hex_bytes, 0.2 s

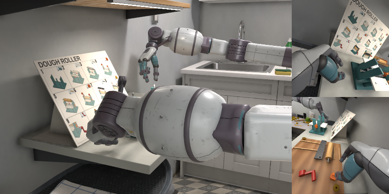R 27 276 1588, 18 96 -21, -69 -2 -72, 26, tips 22 26 153, 22 91 154, 9 54 92. L -79 327 887, 43 51 75, 90 -28 -33, 24, tips 22 -36 153, 30 -80 155, 6 -80 155. Base. Camera 1249, 0 23 97, 100 0 0

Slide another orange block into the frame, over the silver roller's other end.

73B75787E7F08E7835C87800800800800800800800800800800800800800800800CC8800800800800800800800800800800800800
